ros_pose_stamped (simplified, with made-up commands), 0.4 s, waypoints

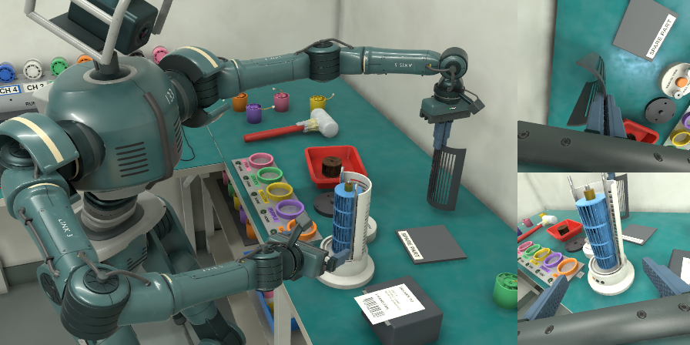R 434 125 149, 0 93 -36, 100 0 0, 110. L 518 580 201, -1 0 -100, -61 -80 0, 4. Base. Camera 867 -685 871, -50 70 -52, 82 57 -2
right_pose: {position: {x: 0.4344, y: 0.1248, z: 0.1487}, orientation: {x: -0.580, y: -0.584, z: -0.402, w: 0.401}}
right_gripper: {position: 0.1100}
left_pose: {position: {x: 0.5175, y: 0.5800, z: 0.2013}, orientation: {x: -0.947, y: 0.320, z: 0.003, w: 0.001}}
left_gripper: {position: 0.0036}
base: {forward: 0.0000, left: 0.0000, turn_left: 0.000}

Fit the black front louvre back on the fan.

right_pose: {position: {x: 0.4347, y: 0.1247, z: 0.1483}, orientation: {x: -0.580, y: -0.584, z: -0.402, w: 0.401}}
left_pose: {position: {x: 0.5175, y: 0.5799, z: 0.2072}, orientation: {x: -0.947, y: 0.320, z: 0.004, w: 0.001}}
left_gripper: {position: 0.0037}
